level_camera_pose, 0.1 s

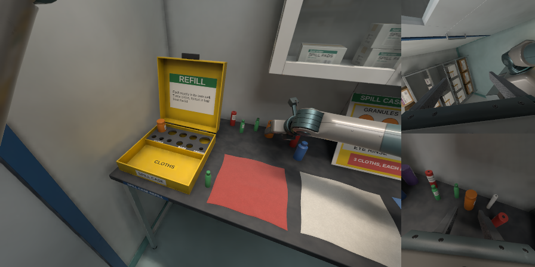R 342 434 603, 8 67 74, 99 1 -11, 62. L -291 -159 -104, -22 73 -64, 37 67 64, 128. Base. Head -2 36. Camera 508, 0 59 81, 100 0 0
R585608401508567574599501489062 L427460224478573436537567564128 B500500500 E500500

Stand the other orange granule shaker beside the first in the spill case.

R588611412508567574599501489062
